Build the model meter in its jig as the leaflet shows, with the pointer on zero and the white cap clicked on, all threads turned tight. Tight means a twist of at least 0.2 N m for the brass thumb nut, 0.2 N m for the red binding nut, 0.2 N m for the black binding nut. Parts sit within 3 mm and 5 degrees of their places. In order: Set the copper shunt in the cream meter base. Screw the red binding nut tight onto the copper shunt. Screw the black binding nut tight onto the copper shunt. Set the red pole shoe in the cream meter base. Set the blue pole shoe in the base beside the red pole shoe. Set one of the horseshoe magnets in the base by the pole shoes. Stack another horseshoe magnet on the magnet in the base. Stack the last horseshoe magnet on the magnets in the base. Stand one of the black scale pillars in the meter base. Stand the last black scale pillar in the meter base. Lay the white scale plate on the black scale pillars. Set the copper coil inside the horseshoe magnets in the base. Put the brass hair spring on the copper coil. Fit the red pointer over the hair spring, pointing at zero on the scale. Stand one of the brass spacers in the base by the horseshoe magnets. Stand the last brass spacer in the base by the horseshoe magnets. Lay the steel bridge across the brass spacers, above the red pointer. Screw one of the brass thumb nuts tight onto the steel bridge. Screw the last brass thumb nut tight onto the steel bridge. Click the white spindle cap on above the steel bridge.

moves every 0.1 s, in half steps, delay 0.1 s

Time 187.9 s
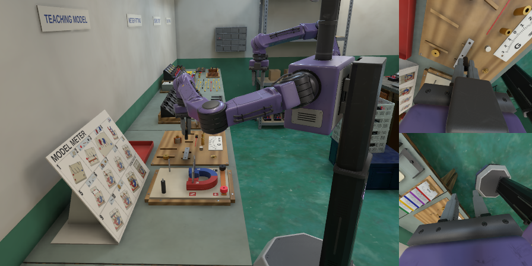C521 R575582642500600500593500463035e658514650 L478616549500600501597500526013e507571471

L455486366498504498500e534478404
L457488365498506498500
L458488367
L458486369500504500500
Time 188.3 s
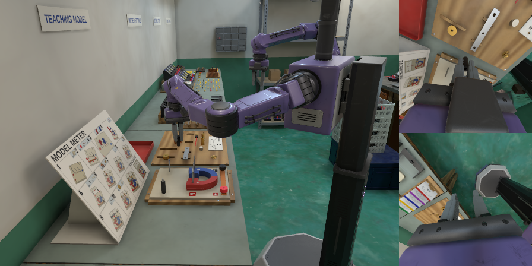C521 R575582642500600500593500463035e657514650 L471614527500600500597500523013e514567455

L461490377500504500500
L468504402
L478518433
L488520466
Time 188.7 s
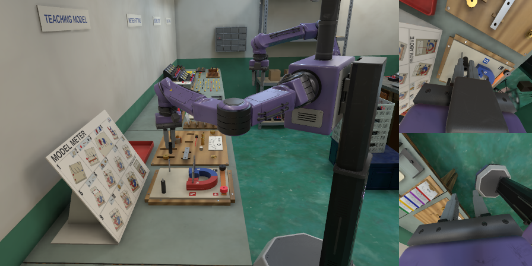C521 R575582642500600500593500463035e657514650 L466613509500600501598500521013e520562445

hold
hold
hold
hold
hold
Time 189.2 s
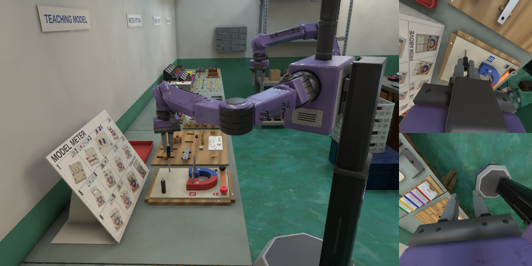C521 R575582642500600500593500463035e657514650 L465615507500600500598500521013e520562444

hold
L500504500
L500510500
L500516500
L500516500
hold
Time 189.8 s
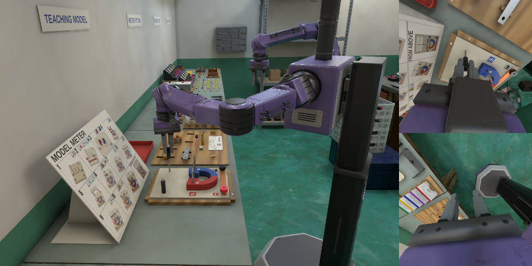C521 R575582642500600500593500463035e657514650 L465617507500600500598500521013e520562444

hold
L502502500
hold
hold
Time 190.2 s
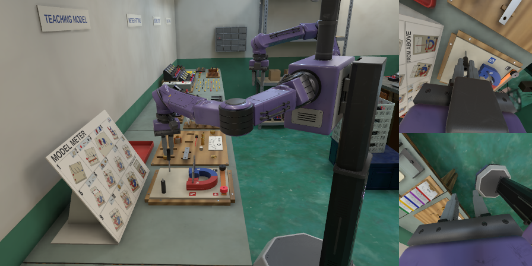C521 R575582642500600500593500463035e657514650 L465618507500600500598500521013e521562444

hold
L500514500
L500530500
L500546500
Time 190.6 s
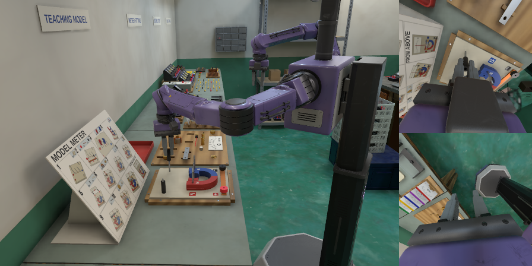C521 R575582642500600500593500463035e657514650 L465620507500600500598500521013e521563444

L500550500e500514502
L500548500e500516502
L500540500
L500530500
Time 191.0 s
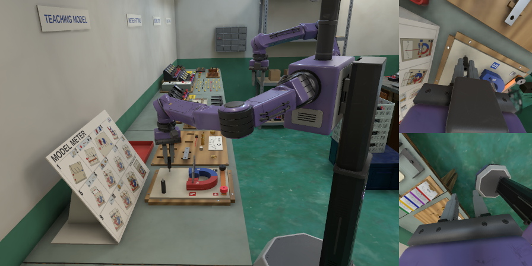C521 R575582642500600500593500463035e658514650 L465628507500600500598500521013e520565445

L500520500
hold
hold
hold
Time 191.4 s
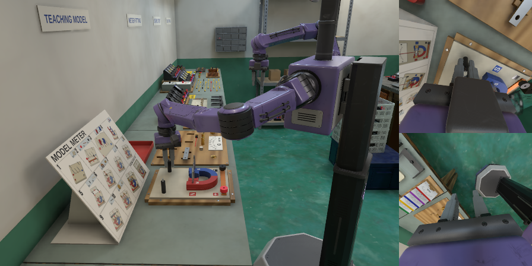C521 R575582642500600500593500463035e658514650 L465631507500600500598500521013e520566445

hold
L500500500500500500511
hold
hold
hold
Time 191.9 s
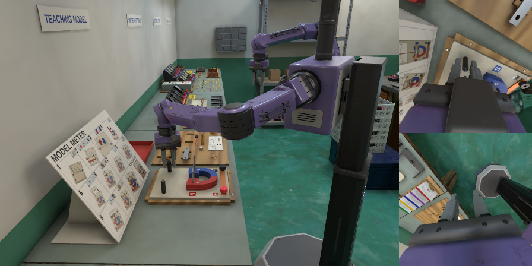C521 R575582642500600500593500463035e657514650 L465631507500600500598500521024e520566445

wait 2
L500480500
L502458502
L511432514500502500500
L524424534500504500500
L544444563500508500500
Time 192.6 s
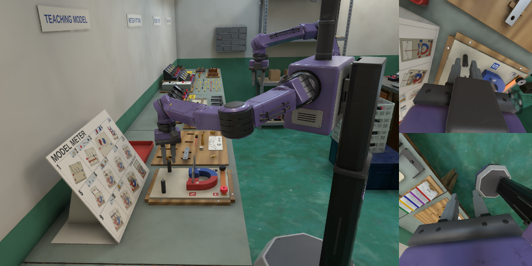C521 R575582642500600500593500463035e657514650 L466623508500600500598500521024e520564445

L560474587500510500540e479516530
L571502603498510500540e473526541
L576512608500510500540e472534548
L577514610500510500525
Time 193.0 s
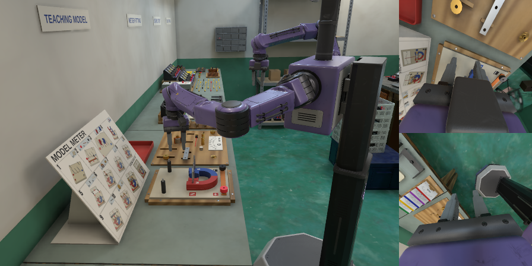C521 R575582642500600500593500463035e657514650 L476619523500600500599500516066e516567451

L579514610500512500500
L576514608500512500500
L576514608500512500500e470532581
L576514608502512498500e473534588
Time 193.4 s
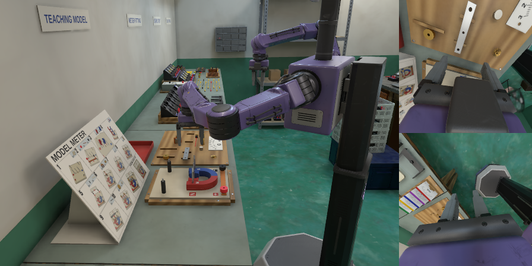C521 R575582642500600500593500463035e657514650 L488621541500600500600501509082e511572462

L576514608502512498500e478534591
L576514608502512500500e481528597
L576514608500510500500e486526602
L576514606500510500500e490522603
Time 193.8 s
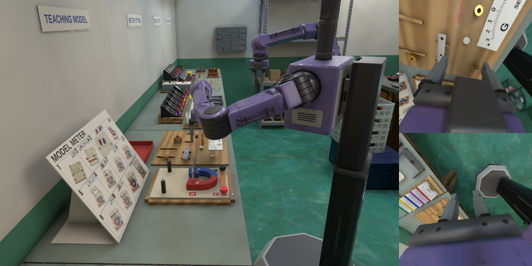C521 R575582642500600500593500463035e657514650 L501624560500600500600500502082e507577479

L571514601500510500500e498520600
L557518579502510500500
L538524554
L521520527
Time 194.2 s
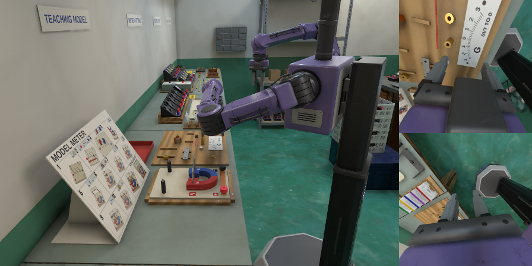C521 R575582642500600500593500463035e657514650 L512626576500600499600500496082e507580493

L508512511
hold
hold
hold
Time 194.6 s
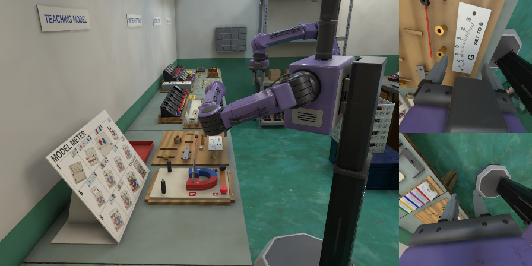C521 R575582642500600500593500463035e657514650 L514628578500600500600500496082e507581494

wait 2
L501500514
L501500528
L502508544500502502500
L503518548e511514547
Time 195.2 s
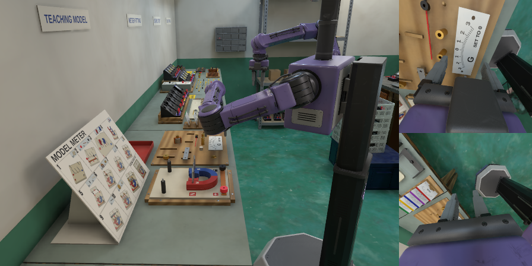C521 R575582642500600500593500463035e657514650 L514629582500600500600500495082e508581498

L502534536e514526534
L501544518500500500500e513530518
L499548504e513528504
L498544500
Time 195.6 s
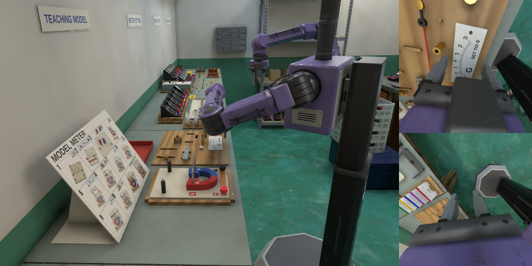C521 R575582642500600500593500463035e658514650 L514635586500600500600500495082e510585503

L500534500
L500522500
L500510500
hold
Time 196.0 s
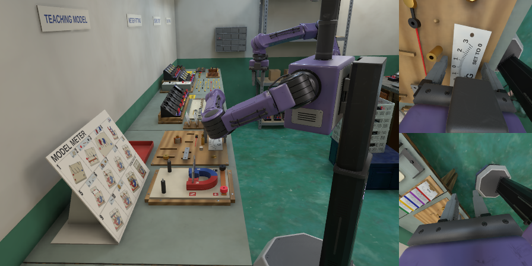C521 R575582642500600500593500463035e657514650 L514640586500600500600500495082e511587502

hold
L500500500500500500460
L500500500500500500460
L500500500500500500460
L500500500500500500490
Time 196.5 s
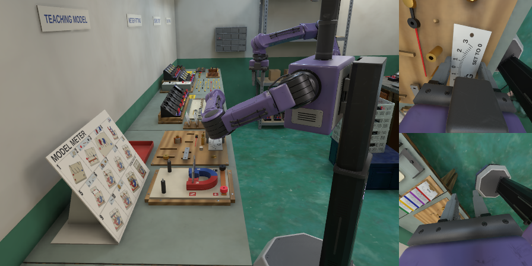C521 R575582642500600500593500463035e657514650 L514640586500600500600500495065e511587502

L500500500500500500490
L500500500500500500490
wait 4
L500478498
L499452496e490478500
L494418487e482462491
L486402470e477452476
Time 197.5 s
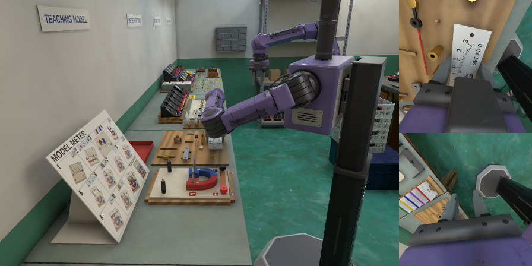C521 R575582642500600500593500463035e657514650 L514636586500600500600500495065e509584502

L466414437e475452441
L450442405e482464410
L438466383e491476386
L432476374e502480378
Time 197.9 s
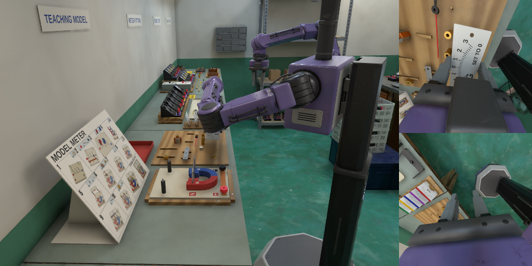C521 R575582642500600500593500463035e658514650 L508622575500600501600500495065e506578489

L432480372e510478378
L432482372e519474379
L434482372e526470384
L432482370e531468393
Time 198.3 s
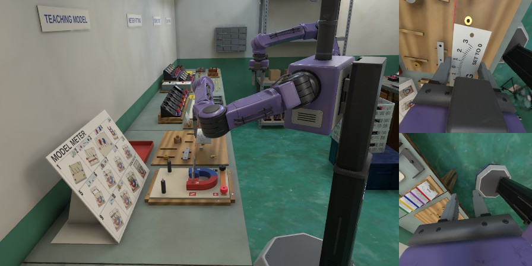C521 R575582642500600500593500463035e657514650 L497619554500600501600500495065e509574469

L432482370e537466400
L432482372
L434482374
L434480374
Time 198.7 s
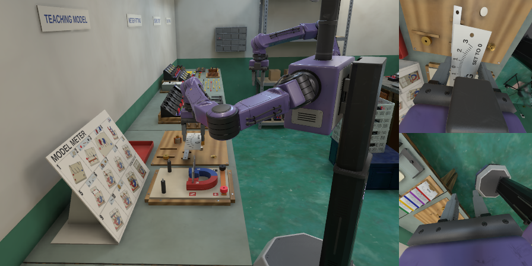C521 R575582642500600500593500463035e657514650 L486616533500600501600500495065e515567452

L432480374
L432480374
L432482374
L435486376
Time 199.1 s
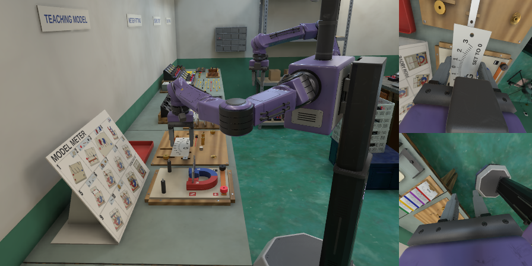C521 R575582642500600500593500463035e657514650 L475613511500600500600500495065e523560441

L443506388
L453530409
L469552443
L485560472
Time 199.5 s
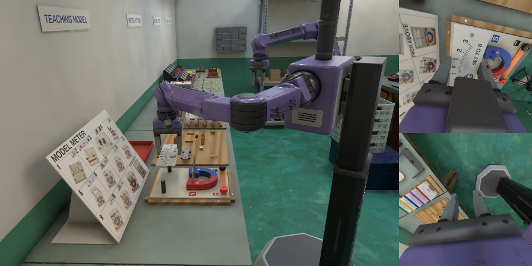C521 R575582642500600500593500463035e657514650 L465614493500600501600500495065e528557437

L496544491
L500522498
hold
hold
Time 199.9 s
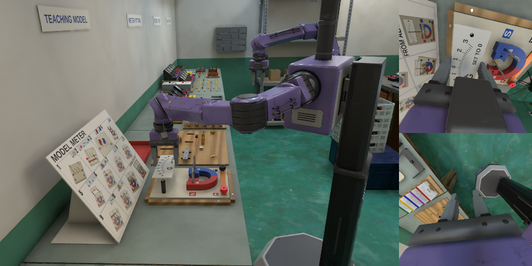C521 R575582642500600500593500463035e657514650 L464621491500600500600500495065e528557437

hold
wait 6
L500506502
L500510502
L500516502
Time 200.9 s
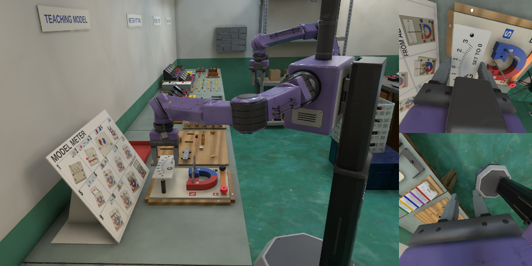C521 R575582642500600500593500463035e657514650 L464622491500600500600500495065e527558437

L500516500
hold
hold
hold
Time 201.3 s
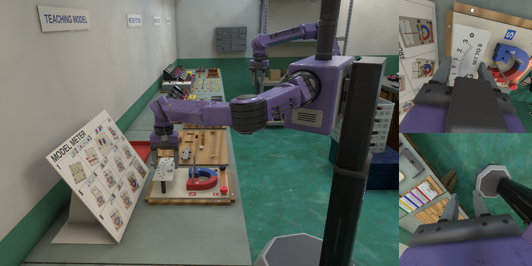C521 R575582642500600500593500463035e657514650 L464624491500600500600500495065e527558437

hold
L500502500
L500506500
L500510500
L502510500
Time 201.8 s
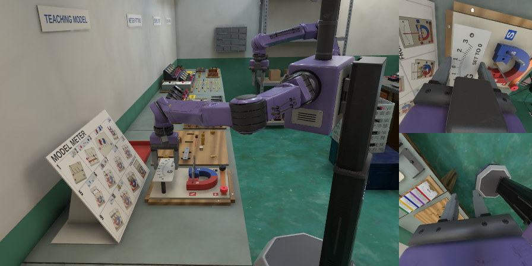C521 R575582642500600500593500463035e657514650 L464625491500600500600500495065e527558437

hold
hold
L500502500
hold
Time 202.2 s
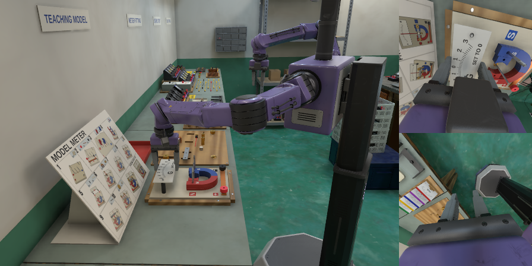C521 R575582642500600500593500463035e657514650 L464626491500600500600500495065e527558437

hold
L500502500500500500510
hold
hold
hold
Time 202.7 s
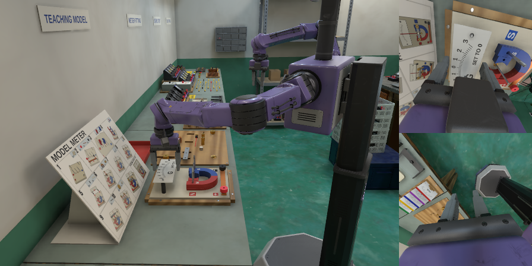C521 R575582642500600500593500463035e657514650 L464626491500600500600500495075e527558437

hold
hold
L500478502
L499458508
L501444538500496500500
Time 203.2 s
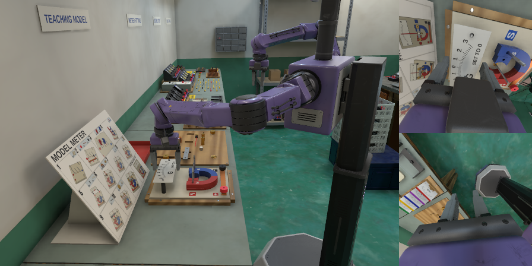C521 R575582642500600500593500463035e657514650 L464623491500600500600500495075e527558437

L503450575500490500475
L505470609500486500500
L505490629500484500500e443546569
L505504639500484500500e440548582
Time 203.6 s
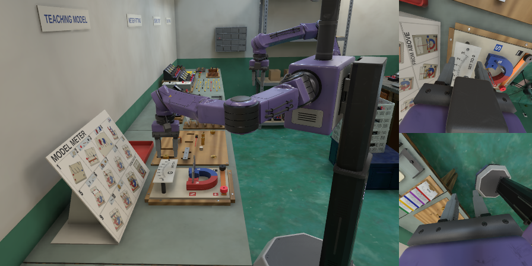C521 R575582642500600500593500463035e657514650 L465617507500600500600500502050e521562444

L505510641500484500500e441546592
L507510641500484500500e445536599
L507510641500484500500e452532604
L507510641500484500500e457528611
